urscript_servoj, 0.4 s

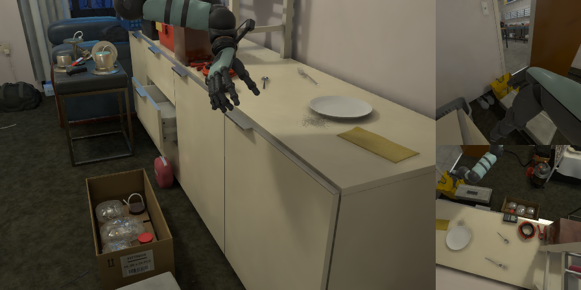R joints 22 5 84 82 -37 55, 259 -378 896, 35 -53 -77, -81 -58 3, 96, tips 15 -10 124, 26 103 125, 5 104 125, -16 104 122, -39 100 104. Torso joints 574. Base. Camera -130 -1235 1228, 31 84 -44, 94 -35 -1
servoj([0.3839, 0.0815, 1.4626, 1.4303, -0.6385, 0.9527])
rq_move(0)
set_thumb([0.015, -0.010, 0.124])
set_index([0.026, 0.103, 0.125])
set_middle([0.005, 0.104, 0.125])
set_ring([-0.016, 0.104, 0.122])
set_little([-0.039, 0.100, 0.104])
set_torso([0.574])
set_base([0.000, 0.000, 0.0000])

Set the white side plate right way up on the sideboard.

servoj([0.2348, 0.0326, 1.4464, 1.3506, -0.5022, 0.9476])
rq_move(78)
set_thumb([0.015, 0.008, 0.124])
set_index([0.024, 0.086, 0.126])
set_middle([0.005, 0.087, 0.125])
set_ring([-0.014, 0.086, 0.122])
set_little([-0.037, 0.090, 0.109])
